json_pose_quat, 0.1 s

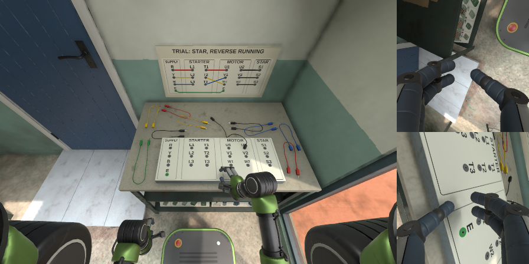R 385 -113 856, 70 34 -63, 70 -16 69, 23, tips 0 -21 146, 12 19 146, -12 19 146. L 191 222 697, 43 7 -90, -89 -16 -44, 22, tips 0 20 146, 12 -19 146, -12 -19 147. Base. Head 0 53. Camera 104 0 1551, 61 0 -80, 0 -100 0
{"right": {"position": [0.385, -0.113, 0.856], "rotation": [0.137, 0.644, 0.633, 0.408], "gripper": 0.023, "thumb": [0.000, -0.021, 0.146], "index": [0.012, 0.019, 0.146], "middle": [-0.012, 0.019, 0.146]}, "left": {"position": [0.191, 0.222, 0.697], "rotation": [0.168, -0.747, 0.626, -0.149], "gripper": 0.022, "thumb": [0.000, 0.020, 0.146], "index": [0.012, -0.019, 0.146], "middle": [-0.012, -0.019, 0.147]}, "base": [0.000, 0.000, 0.000], "head": [0.000, 0.921]}

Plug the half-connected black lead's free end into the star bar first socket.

{"right": {"position": [0.468, -0.101, 0.881], "rotation": [0.144, 0.585, 0.659, 0.450], "thumb": [0.000, -0.021, 0.145], "index": [0.012, 0.020, 0.146], "middle": [-0.012, 0.020, 0.146]}, "left": {"thumb": [0.000, 0.019, 0.145], "middle": [-0.012, -0.019, 0.146]}, "base": [0.000, 0.000, 0.001]}
